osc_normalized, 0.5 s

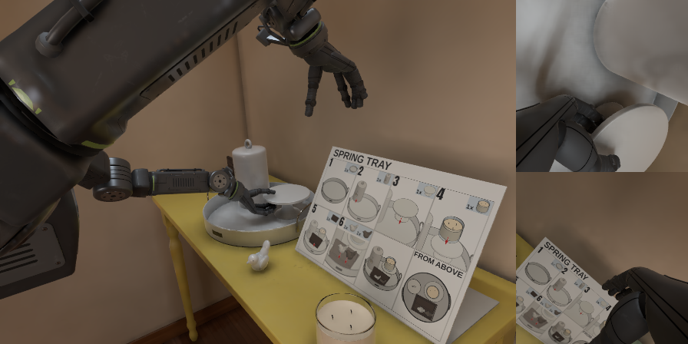R 568 -29 415, 0 0 -100, 100 0 0, 81, tips 13 -10 103, 18 89 104, 3 90 105, -11 90 102, -24 88 86. L 668 374 73, 94 -34 -2, -4 -17 99, 29, tips 12 -18 105, 20 -61 105, 3 -59 105, -11 -59 102, -23 -61 92. Base. Camera 139 -509 517, 46 83 -32, 86 -51 -10

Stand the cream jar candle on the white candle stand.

[-0.022, -0.048, -0.129, -0.007, 0.043, 0.042, -0.75, 0.000, 0.069, 0.006, 0.000, -0.069, 0.006, 0.000, -0.069, 0.000, 0.000, -0.069, 0.000, 0.000, -0.050, 0.025, -0.133, 0.047, 0.010, 0.000, 0.000, 0.000, 0.30, 0.000, 0.000, 0.000, -0.009, 0.000, 0.001, 0.000, 0.000, 0.000, 0.000, 0.000, 0.000, 0.000, 0.000, 0.000, 0.000, 0.000, 0.000]
